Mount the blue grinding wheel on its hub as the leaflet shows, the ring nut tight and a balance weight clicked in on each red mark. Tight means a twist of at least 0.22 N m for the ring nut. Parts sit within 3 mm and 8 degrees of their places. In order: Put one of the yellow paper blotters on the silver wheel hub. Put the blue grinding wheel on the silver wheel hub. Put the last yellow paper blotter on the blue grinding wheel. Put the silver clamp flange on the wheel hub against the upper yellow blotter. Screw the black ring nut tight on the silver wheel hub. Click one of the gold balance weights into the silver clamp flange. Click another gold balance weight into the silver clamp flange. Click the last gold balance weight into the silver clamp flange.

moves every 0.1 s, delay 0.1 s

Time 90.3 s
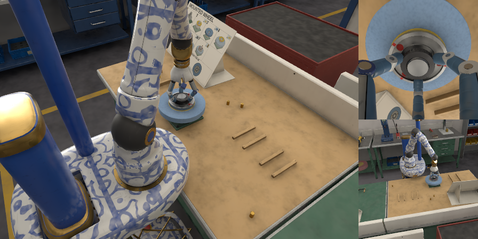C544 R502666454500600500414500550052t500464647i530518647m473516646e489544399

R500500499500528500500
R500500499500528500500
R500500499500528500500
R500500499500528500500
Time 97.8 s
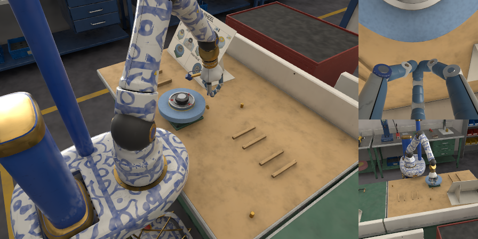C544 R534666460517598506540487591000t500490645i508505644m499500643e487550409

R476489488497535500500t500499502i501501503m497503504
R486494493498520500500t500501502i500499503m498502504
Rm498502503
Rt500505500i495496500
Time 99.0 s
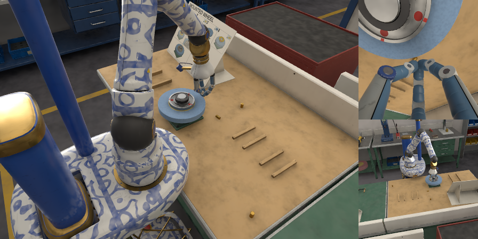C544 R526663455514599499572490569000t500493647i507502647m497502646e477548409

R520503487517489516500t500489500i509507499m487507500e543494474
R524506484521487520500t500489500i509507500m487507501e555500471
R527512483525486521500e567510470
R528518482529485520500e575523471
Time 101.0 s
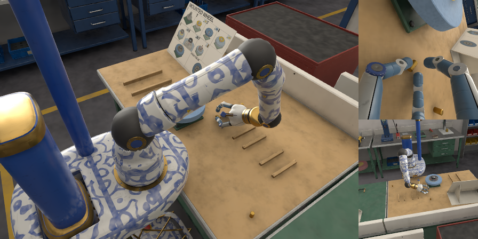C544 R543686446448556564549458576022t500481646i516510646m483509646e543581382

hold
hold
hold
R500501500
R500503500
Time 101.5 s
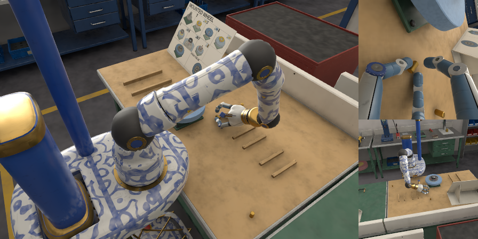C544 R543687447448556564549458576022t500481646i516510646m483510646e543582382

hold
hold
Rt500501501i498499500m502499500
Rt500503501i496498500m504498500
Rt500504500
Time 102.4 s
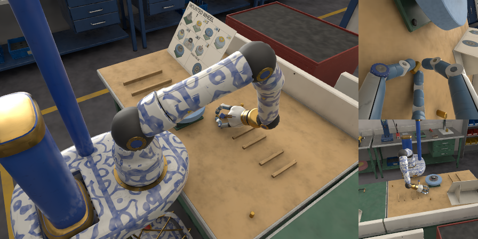C544 R543689447448556565549458576013t500486646i513507646m487509646e544583382

Rt500502499m506494497
hold
hold
hold
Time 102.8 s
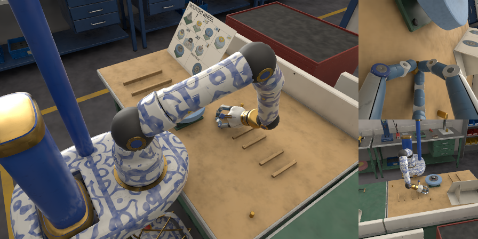C544 R543689447448556565549458576007t500488645i507504644m489509646e544583382

hold
R500500500
R500499500m504493497
R500499500
Rt500501500i502501501m502495498
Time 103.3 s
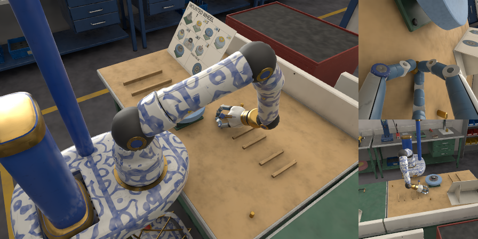C544 R543689447448556564549458576007t500487645i507504643m489508646e544583382

Rt500501500
hold
hold
R500498500
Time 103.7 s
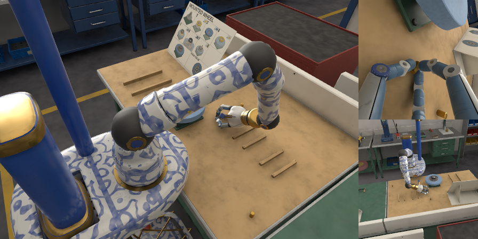C544 R543689447448556564549458576008t500487646i508505644m488508646e544583382

R500497500
hold
hold
hold
R500498500
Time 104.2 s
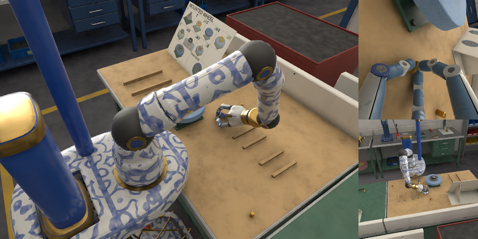C544 R543688447448556564549458576009t500486646i508505644m488507646e543582382

R500496500
hold
hold
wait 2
R500495500
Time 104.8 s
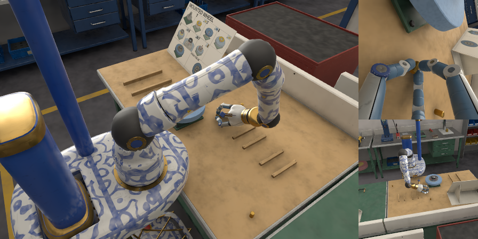C544 R543687447448556564549458576009t500486646i508505644m488507646e543582382

R500490500
R500488500
R500489500
R499494500
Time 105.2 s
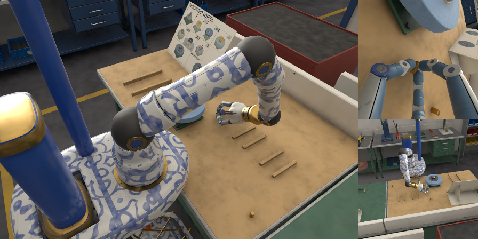C544 R543683447448556565549458576009t500486646i508505644m488507646e542579382

hold
R500499500
Rm502496499
R500500500499500500500
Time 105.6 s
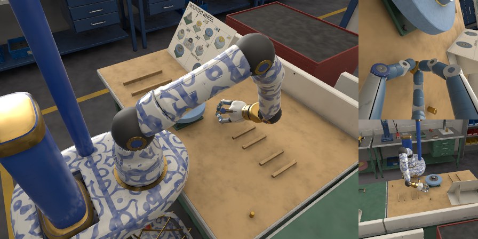C544 R543682447448556565549458576009t500486646i508505644m488507646e541578382

R501499500493501500500
R502499501486503500500
R502499502478505500500
R503499503472507500500
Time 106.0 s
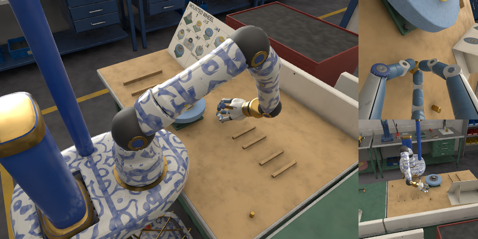C544 R543682447449565557552470580009t500486646i508505644m487507647e538575385

R503499503470509498500m504498498
R503499503469511497500t500503499i499500500m505497497e466489540
R503499503468512496500t500504499m506496497
R503499504468511494500t500504498i498499499
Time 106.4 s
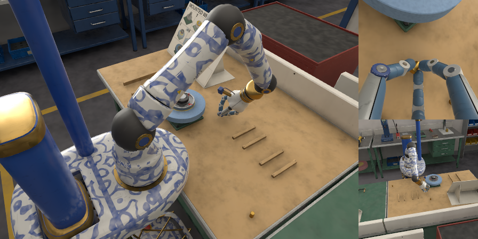C544 R545682447457585530564506577009t500486646i508505644m488507646e526568400

R503500504469512493500t500505498i497498499m506495497
R504501504470513491500
R504501504471513489500m505494497
R503501504471513488500
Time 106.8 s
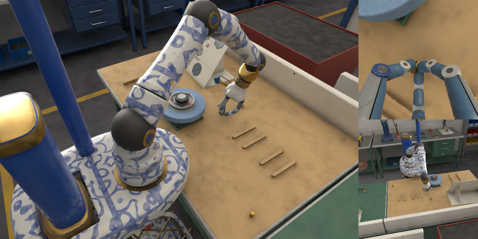C544 R547682448469595495579529554006t500487646i506503644m489508646e513571417

R503501503471513487500i501500500m504494497
R504502503473512487500t500503499i501501501
R505504503479509488500i502501501m503495498
R505506503485506491500
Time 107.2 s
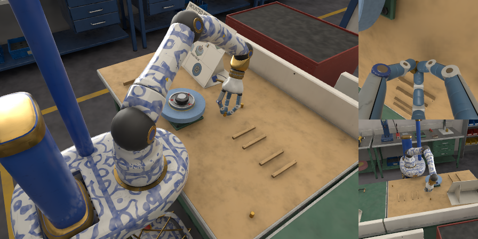C544 R549683448481590461592530525006t500487646i506503644m489507646e504583430

R504509501492503495500t500503499i502501501m502496499
R503512500
R501508500t500502499i502501501
R501502500500500500500m502497499
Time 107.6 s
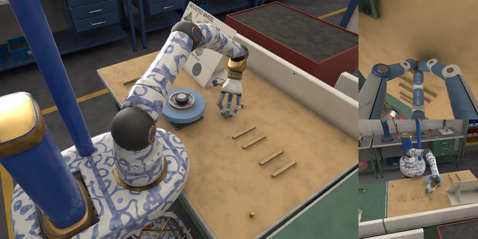C544 R551687449485587453595526518008t500487647i508504645m488507647e504593435

Rt500501499i502501501m501498499
R500500500i502501501
hold
R500502500t500502499i500500499m503497498
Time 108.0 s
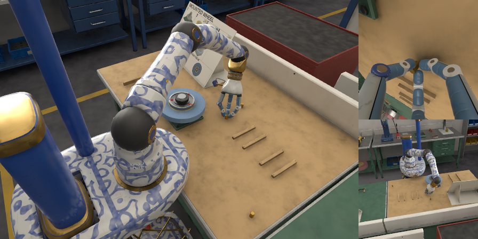C544 R551687449485587453595526518010t500486646i509505646m488507647e504593435

R500505499t500503499i498499499m504496498
R500506499
R500505500
R500499500t500503499
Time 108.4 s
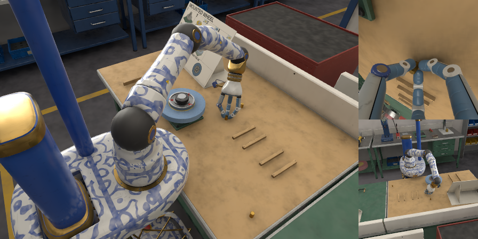C544 R551689449485587453595526518008t500486646i508505645m488507647e504594435

hold
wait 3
R500499500
Rt500502499m502498499
Rt500501500m500499500
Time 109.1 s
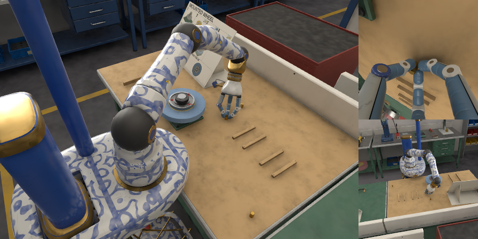C544 R551688449485587453595526518008t500486646i508504645m488507647e504594435

Rt500499500i501500500m499500500
Rt500498500i502501500m498501500
Rt500497500i503502500
Rt500497500i503502500m497501500
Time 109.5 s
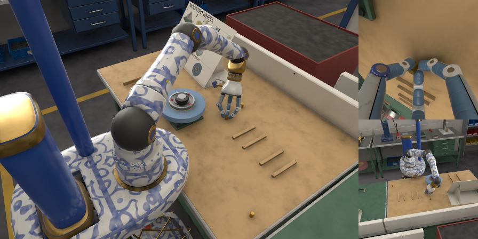C544 R551688449485587453595526518011t500485647i509505645m487508647e504594435

Rt500493500i508505501m494503500
Rt500489500i513508502m490506500
Rm491505500
Ri513507502
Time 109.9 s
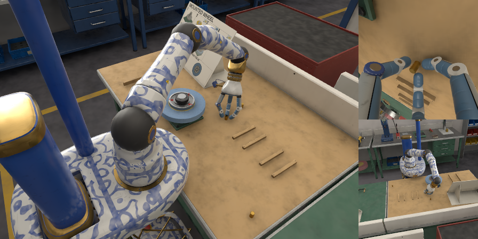C544 R551688449485587453595526518026t500476647i514508644m480512647e504594435

Ri513508503
Ri514508504
Ri514509504
Ri515509504
R500500501i516510505
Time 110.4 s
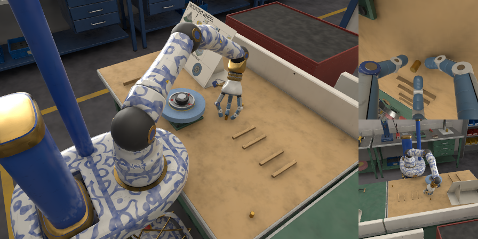C544 R551688449485587453595526518035t500472647i518510644m476514647e504594435

R500495501i517510505
R500491500i517510505
R499489499
R499487498502500499500
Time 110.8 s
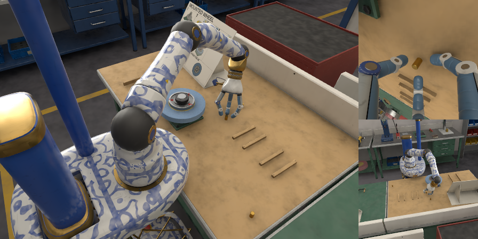C544 R551685449485587453595526518043t500472647i529517647m476514647e504592434

R497486495508500495500i497499500
R495487493517500491500i490494498
R494488491525501488500i489493498
R494490490529501486500i492495498
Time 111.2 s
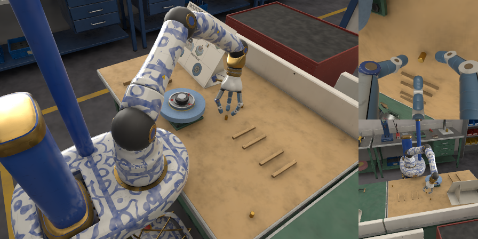C544 R550680447492593465596516521046t500472647i532519649m476514647e498578430

R494491491530501485500
R494493492528501486500
R496495493521501490500
R499496495513500494500
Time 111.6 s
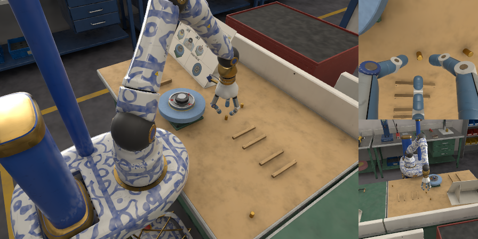C544 R548676445514599509597485520040t500472647i525514647m476514647e493554412

R500498498506500497500
hold
R500500500
hold
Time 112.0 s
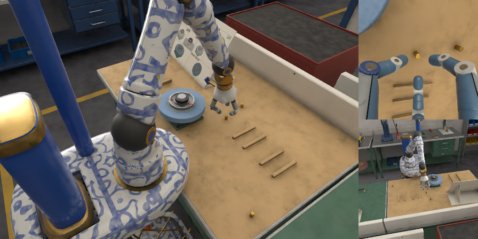C544 R548675444520596520596477517040t500472647i525514647m476514647e495550404

hold
R502507502t500502500i498499500m502499500
R505515504t500505500i495497500m505497500
R506519505t500505500
R504520503t500505500i495497500m505497500
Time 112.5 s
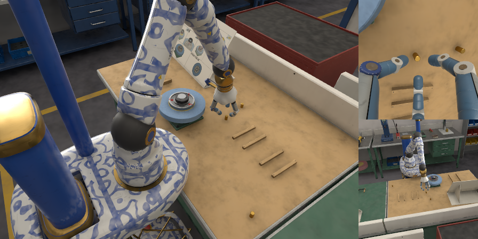C544 R549679445520596520596477517036t500474647i523513647m477513647e498552406

R503517502t500505500i495497500m505497500
R501513501t500505500i495497500m505497500
R500507500t500505500i495497500m505497500
Rt500505500i495497500m505497500
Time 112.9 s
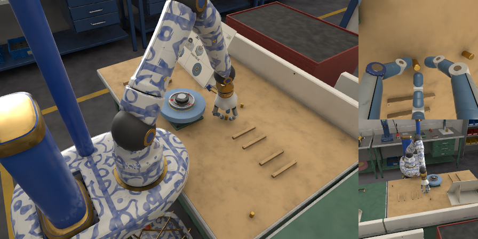C544 R550686446520596520596477517023t500481647i517510647m483510647e504557409

Rt500505500i495497500m505497500
Rt500505500i495497500m506497500
Rt500505500i495497500m506497500
Rt500501499i498499499m502498498
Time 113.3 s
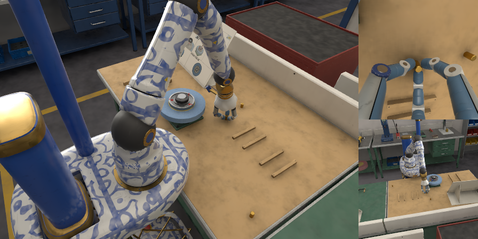C544 R550687446520596520596477517011t500486647i512507647m488507648e504557409

Rt500508496i490494494m511493493
Rt500515491i481489486m519488486
Rt500520488i476487482m525485481
Rm524486483
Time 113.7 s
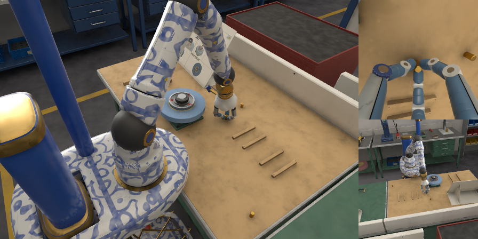C544 R550687446520596520596477517007t500487647i510505646m490506647e504557409

R500498500i478488484
R499492500t500518490
R497484500
R487476500499500501500
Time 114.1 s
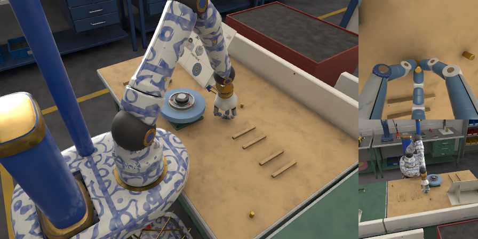C544 R550685446520596520596477517006t500488646i510505646m491506646e503556408

R475470500498499501500
R464468501496497502500
R457468501495495503500
R453470501494495505500m522485483
